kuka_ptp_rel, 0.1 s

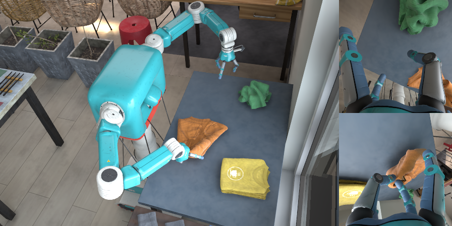R joints 66 83 -69 130 104 -54 -35, 351 -216 125, 0 49 -87, -1 87 49, 0, tips 0 -7 121, 76 0 122, 0 6 121, -84 0 118. L joints 81 79 -68 110 -79 90 38, 431 336 199, 0 -1 -100, 98 -18 0, 70, tips 0 42 123, 96 0 109, 0 -42 123, -96 0 109. Torso joints 417. Base. Camera 697 -1001 1369, -30 60 -74, 94 32 -12

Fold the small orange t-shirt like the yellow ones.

R: PTP_REL {A1 -1.78, A2 0.87, A3 -0.33, A4 -0.62, A5 0.22, A6 1.01, A7 -2.59}
L: GRIP(70.0)
